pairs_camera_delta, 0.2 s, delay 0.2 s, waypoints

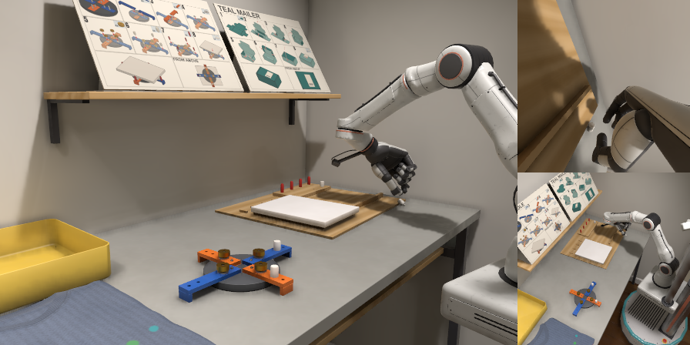R 486 72 1403, 50 83 -23, 59 -14 79, 13, tips 24 42 154, 25 91 157, 9 62 106, -14 57 93, -30 55 85. Base. Camera 358, 0 -98 -18

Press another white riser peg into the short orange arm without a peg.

position x=-1 y=+23 z=+4 rotation rx=-3.8 ry=-0.5 rz=-5.6 grip=+1 thumb thumb_x=+0 thumb_y=+0 thumb_z=+0 index index_x=+0 index_y=+1 index_z=+0 middle middle_x=+0 middle_y=+0 middle_z=+0 ring ring_x=+0 ring_y=+0 ring_z=-1 little little_x=+0 little_y=+0 little_z=+0 | base forward=+0 left=-1 turn_left=+0.0
